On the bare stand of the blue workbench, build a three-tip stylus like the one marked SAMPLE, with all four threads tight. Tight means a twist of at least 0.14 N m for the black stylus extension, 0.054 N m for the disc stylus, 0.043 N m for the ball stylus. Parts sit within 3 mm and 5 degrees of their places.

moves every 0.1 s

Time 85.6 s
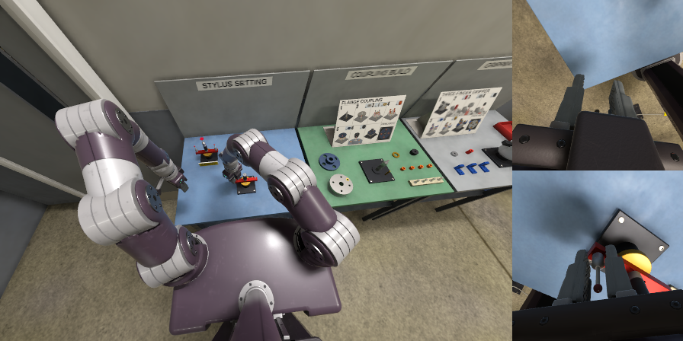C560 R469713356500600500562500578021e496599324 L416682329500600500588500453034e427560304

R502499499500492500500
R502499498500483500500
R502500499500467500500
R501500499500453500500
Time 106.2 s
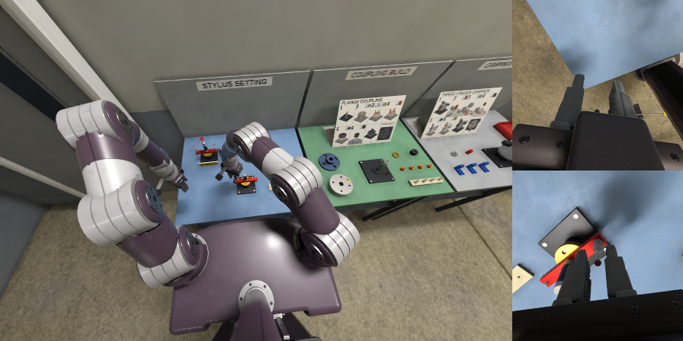C560 R469702355500600501406499534022e497592322 L416682329500600500588500453034e427560304

R513468499499484500500
R525478500499483500504
R534489500499482500500
R538496500500482499500
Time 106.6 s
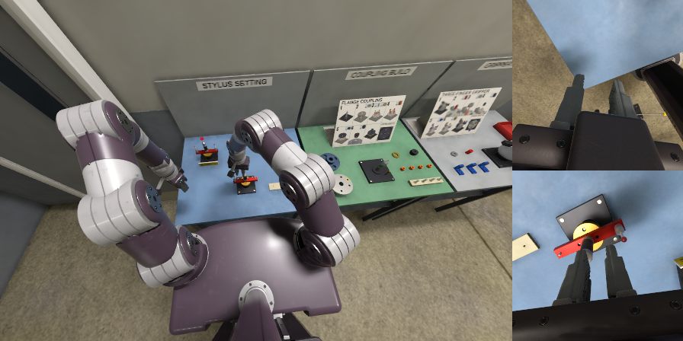C560 R481694356499600500400499509022e504581322 L416682329500600500588500453034e427560304

R539499500500482499500
R539500500500482500503
R539502500500482500500
R538505499499482499500
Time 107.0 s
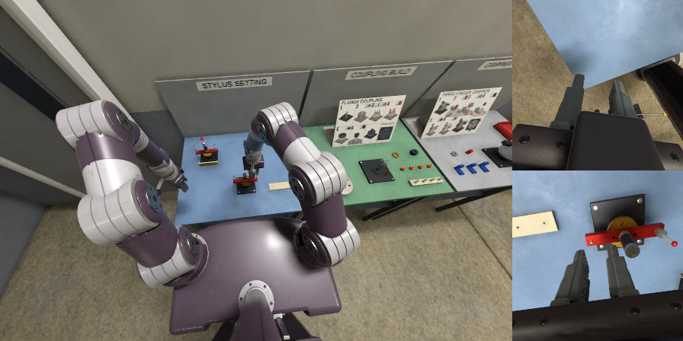C560 R497695357499600500402499481025e513577325 L416682329500600500588500453034e427560304

R537508500500482499500
R537511500500483500500
R537511500500483500504
R538511500500482499500
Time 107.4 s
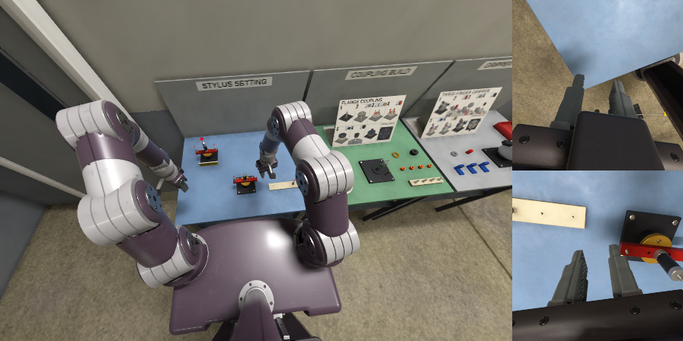C560 R513700357499600500411499455029e522579329 L416682329500600500588500453034e427560304

R538510500500482499500
R537510500500482500500
R536511500501483500500
R537511500501483499500
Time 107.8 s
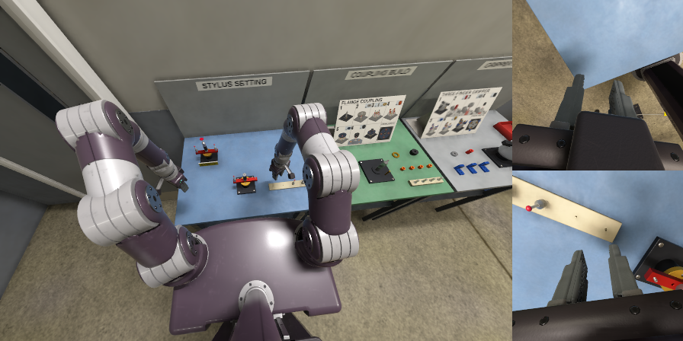C560 R530705358499600500426500432029e533582332 L416682329500600501588500453034e427560304

R537511500500482499500
R536511500500482500500
R536510501501482500500
R535510500501483499500
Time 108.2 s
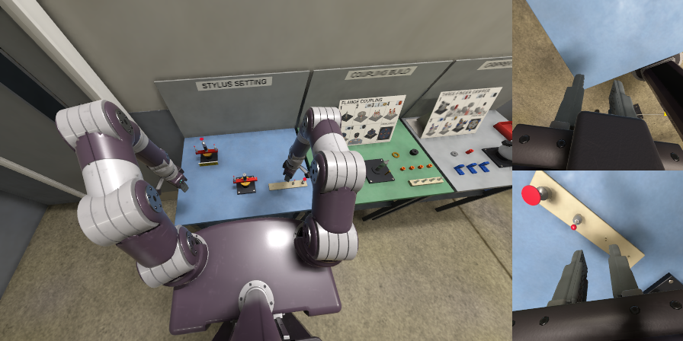C560 R545710359499600500448500415029e544586335 L416682329500600501588500453034e427560303

R531509500500486499500
R525507500500486499500
R513503500500477499500
R504500500500468500500
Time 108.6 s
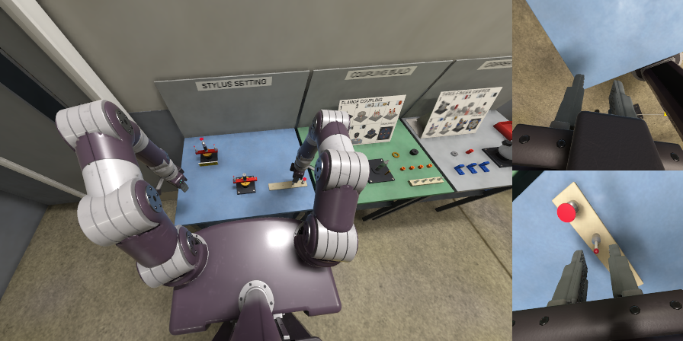C560 R554713359500600499477499403029e552590335 L415682329500600500588500453034e426560303

R500499500501464500500
R500499499501462500500
R500499499500462500500
R500499499500465500500
